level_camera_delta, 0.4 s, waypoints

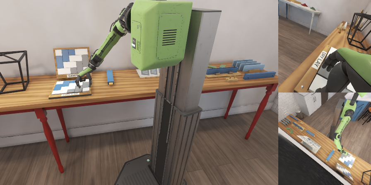R -386 575 1057, 1 96 -28, -95 -8 -29, 55, tips 15 12 124, 24 82 125, 6 82 125, -10 40 66. Base. Camera 628, 1 51 86, 100 -2 0

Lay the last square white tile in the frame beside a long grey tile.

R484494492505504500501t500499500i500500500m500500500r500501499 B500500500
